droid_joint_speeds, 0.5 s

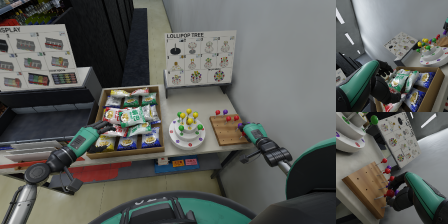R joints -37 28 16 102 6 -11 6, 348 -474 67, 38 -35 -86, 93 10 36, 18, tips 15 31 124, 24 64 125, 6 65 125, -10 40 62, -21 39 57. L joints -26 23 4 121 76 -39 -58, 388 161 187, 43 -36 -82, -62 54 -57, 64, tips 15 -7 124, 21 -86 125, 4 -86 125, -12 -87 121, -27 -89 109. Torso joints 428. Base. Camera 77 -16 676, 62 -13 -77, -21 -98 0

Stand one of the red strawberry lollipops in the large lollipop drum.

[-0.33, 0.21, 0.32, 0.56, 0.23, -0.37, 0.11, 0.96, 0.000, 0.000, 0.000, 0.000, 0.000, 0.000, 0.000, 0.000, 0.000, 0.000, 0.001, -0.005, -0.001, 0.001, -0.005, 0.00, 0.00, 0.00, 0.00, 0.00, 0.00, 0.00, 0.34, 0.000, 0.000, 0.000, 0.000, 0.000, 0.000, 0.000, 0.000, 0.000, 0.000, 0.000, 0.000, 0.000, 0.000, 0.000, 0.000, 0.000, 0.000, 0.000]
